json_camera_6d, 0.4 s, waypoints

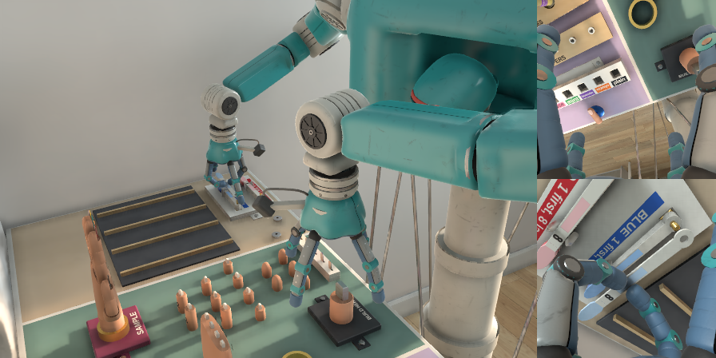R -100 15 1300, 2 87 50, -90 23 -37, 5, tips 0 -9 111, 88 0 116, 0 9 111, -86 0 116. L 85 123 728, 4 88 47, -72 -30 62, 126, tips 0 73 123, 73 0 123, 0 -73 123, -73 0 123. Base. Camera 666, -4 -88 -47
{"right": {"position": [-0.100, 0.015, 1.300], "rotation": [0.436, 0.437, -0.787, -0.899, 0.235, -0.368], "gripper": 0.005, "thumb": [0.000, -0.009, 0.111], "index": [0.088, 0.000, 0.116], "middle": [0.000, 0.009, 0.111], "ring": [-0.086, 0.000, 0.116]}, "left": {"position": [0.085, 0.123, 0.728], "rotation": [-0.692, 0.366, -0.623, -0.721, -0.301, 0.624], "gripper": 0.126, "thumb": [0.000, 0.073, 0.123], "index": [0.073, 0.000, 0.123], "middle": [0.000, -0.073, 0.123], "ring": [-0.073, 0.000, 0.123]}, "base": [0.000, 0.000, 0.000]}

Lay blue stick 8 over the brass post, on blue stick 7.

{"right": {"position": [-0.097, 0.021, 1.304], "rotation": [0.437, 0.436, -0.787, -0.899, 0.237, -0.368], "gripper": 0.000, "thumb": [0.000, -0.007, 0.110], "index": [0.086, 0.000, 0.116], "middle": [0.000, 0.006, 0.109], "ring": [-0.086, 0.000, 0.116]}, "left": {"position": [0.085, 0.124, 0.728], "rotation": [-0.691, 0.366, -0.623, -0.721, -0.301, 0.624], "gripper": 0.126, "thumb": [0.000, 0.073, 0.123], "index": [0.073, 0.000, 0.123], "middle": [0.000, -0.073, 0.123], "ring": [-0.073, 0.000, 0.123]}, "base": [0.000, 0.000, 0.000]}
